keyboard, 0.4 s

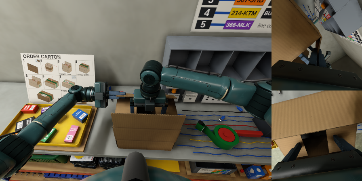R 49 453 330, 0 100 0, 100 0 -1, 110. L -56 429 414, 100 0 -5, 3 -82 58, 4. Base. Head 0 44. Camera 655, 0 69 72, 100 0 0

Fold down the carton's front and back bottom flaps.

L> f10 s6 i13 l1 x4
